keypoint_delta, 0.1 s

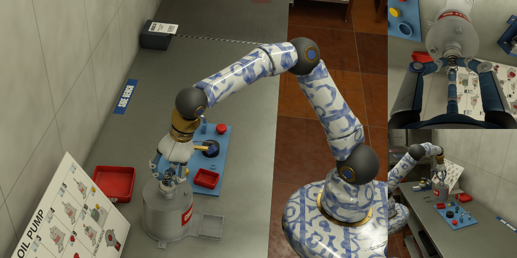R -46 972 932, -22 97 -1, -40 -11 -91, 20, tips 0 -19 146, 16 9 145, -14 8 145. Base. Camera 1159, 2 65 76, 100 -2 0

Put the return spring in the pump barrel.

R500502500498500496502501504t500499500i501500500m499500500 B500500500
